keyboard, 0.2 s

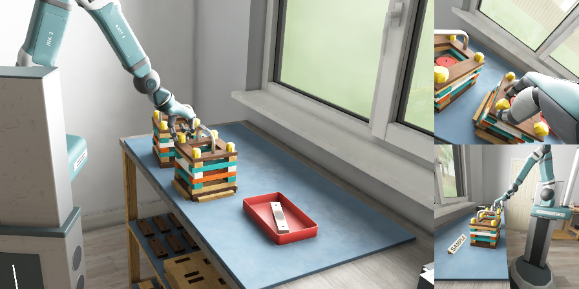R -97 538 1353, -4 99 14, 94 -1 34, 10, tips 14 28 124, 15 63 125, 6 43 71. Base. Camera 714, 1 38 92, 100 -3 0

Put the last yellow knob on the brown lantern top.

> s1 i6 e9 j2 z3 thumb -1 -13 2 index -2 14 3 middle 0 0 2
